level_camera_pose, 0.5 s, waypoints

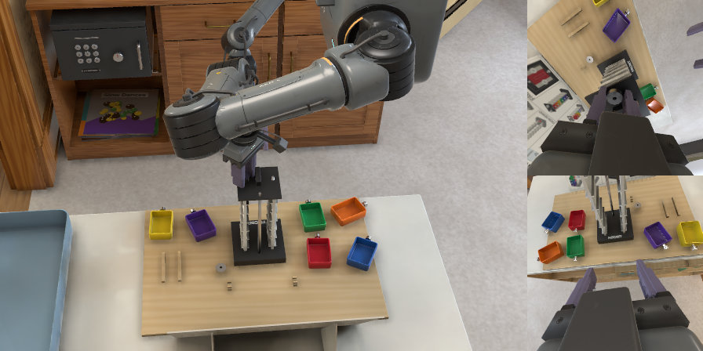R -21 1293 1359, 11 71 -70, -99 0 -16, 74. L -30 1189 1155, 0 100 0, 55 0 83, 31. Base. Camera 1449, 1 72 70, 100 -1 0
R495823590511571430401500484074 L492797539500600500555500583031 B500500500

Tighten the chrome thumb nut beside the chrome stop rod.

L492797539500600500557500582017
